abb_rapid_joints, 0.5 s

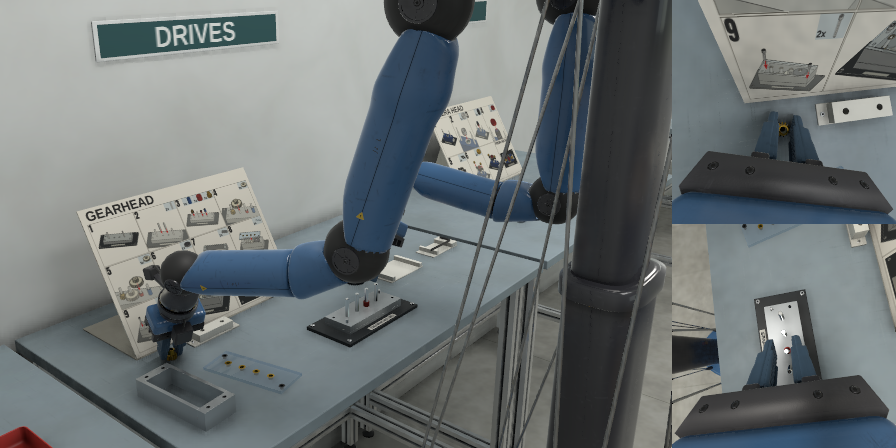R joints -10 -7 105 30 -92 103, 388 -48 101, 0 51 -86, 100 0 1, 23. L joints 19 10 72 19 -59 137, 568 319 20, 47 -14 -87, -28 -96 0, 19. Torso joints 805. Base. Camera -438 994 677, 62 -71 -33, -76 -65 -1
T_ROB_R: MoveAbsJ [-10.2,-7.1,105.4,29.8,-91.8,102.6], vmax, fine, tool0;
T_ROB_R: g_MoveTo 23.0;
T_ROB_L: MoveAbsJ [19.3,9.6,72.1,19.4,-58.6,137.3], vmax, fine, tool0;
T_ROB_L: g_MoveTo 19.1;
Set_torso [804.7];
Set_base [0.0,0.0,0.0];

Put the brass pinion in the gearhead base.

T_ROB_R: MoveAbsJ [-9.9,-6.9,106.8,29.6,-93.2,103.8], vmax, fine, tool0;
T_ROB_L: MoveAbsJ [19.3,9.5,72.5,19.4,-59.0,137.5], vmax, fine, tool0;
T_ROB_L: g_MoveTo 9.7;
Set_base [0.0,0.1,0.0];
